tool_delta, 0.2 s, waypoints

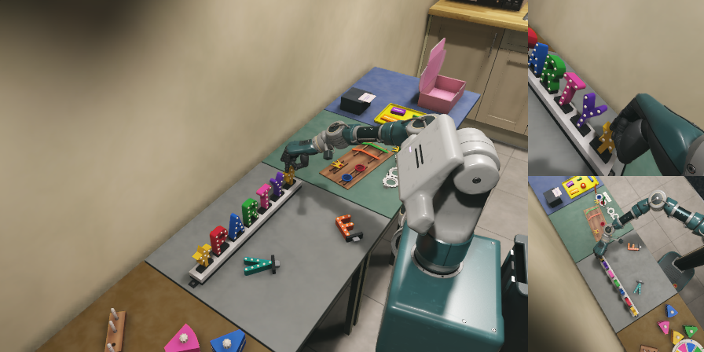R 50 937 1144, -35 94 -1, -91 -34 23, 0, tips 21 44 80, 17 49 125, 6 44 75, -10 40 66, -23 38 60. Base. Camera 1045, -2 64 77, 100 4 0

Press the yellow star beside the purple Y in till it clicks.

R498489517500501499500t500500500i501498499m500500500r500500500l500500500 B500500500
